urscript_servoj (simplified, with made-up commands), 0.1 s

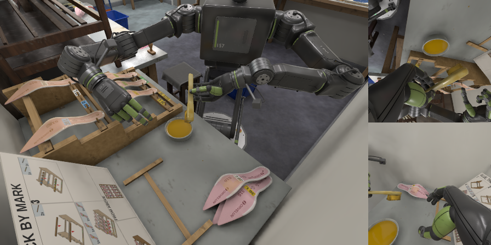R joints 78 43 -52 58 116 -81 -29, 587 -231 1003, -17 47 -87, 65 71 26, 62, tips 15 8 124, 24 85 125, 6 85 125, -10 40 66, -22 39 60. L joints 75 33 -75 113 -92 38 16, 448 -105 997, 37 -92 13, 30 25 92, 4, tips 14 -41 122, 22 -58 126, 4 -61 125, -13 -59 122, -28 -65 110. Torso joints 329. Base. Camera 924 -16 1387, -65 -16 -75, -23 97 -1
right: servoj([1.3665, 0.7472, -0.9110, 1.0049, 2.0290, -1.4051, -0.5123])
right: rq_move(90)
right: set_thumb([0.015, 0.008, 0.124])
right: set_index([0.024, 0.085, 0.125])
right: set_middle([0.006, 0.085, 0.125])
right: set_ring([-0.010, 0.040, 0.066])
right: set_little([-0.022, 0.039, 0.060])
left: servoj([1.3108, 0.5691, -1.3055, 1.9659, -1.5994, 0.6658, 0.2817])
left: rq_move(245)
left: set_thumb([0.014, -0.041, 0.122])
left: set_index([0.022, -0.058, 0.126])
left: set_middle([0.004, -0.061, 0.125])
left: set_ring([-0.013, -0.059, 0.122])
left: set_little([-0.028, -0.065, 0.110])
set_torso([0.329])
set_base([0.000, 0.000, 0.0000])

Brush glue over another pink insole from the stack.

right: servoj([1.3917, 0.7555, -0.9569, 1.0199, 1.9356, -1.3752, -0.4609])
right: set_middle([0.007, 0.085, 0.125])
left: servoj([1.3604, 0.5259, -1.3250, 1.9160, -1.4947, 0.7994, 0.1695])
left: rq_move(255)
left: set_thumb([0.019, -0.060, 0.114])
left: set_index([0.020, -0.044, 0.120])
left: set_ring([-0.013, -0.056, 0.121])
left: set_little([-0.028, -0.065, 0.109])
set_base([0.000, 0.000, -0.0002])
